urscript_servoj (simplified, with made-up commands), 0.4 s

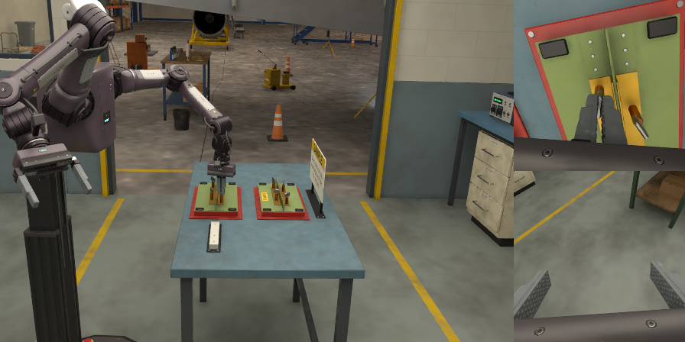R joints 148 20 79 123 70 -13 -27, 227 -673 444, 59 -54 -60, -67 -74 1, 110. L joints 93 46 -129 84 -53 5 -152, 497 316 91, 0 0 -100, -98 21 0, 5. Torso joints 906. Base. Camera 653 -1698 853, 0 95 -31, 100 2 3
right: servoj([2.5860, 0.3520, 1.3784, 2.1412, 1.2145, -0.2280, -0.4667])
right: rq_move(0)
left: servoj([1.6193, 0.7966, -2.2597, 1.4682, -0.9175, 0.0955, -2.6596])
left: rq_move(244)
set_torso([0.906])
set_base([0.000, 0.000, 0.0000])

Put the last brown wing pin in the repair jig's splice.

right: servoj([2.5848, 0.3494, 1.3795, 2.1422, 1.2135, -0.2282, -0.4652])
left: servoj([1.6128, 0.7914, -2.2607, 1.4536, -0.9156, 0.1090, -2.6664])
left: rq_move(174)
set_base([0.000, 0.000, -0.0002])
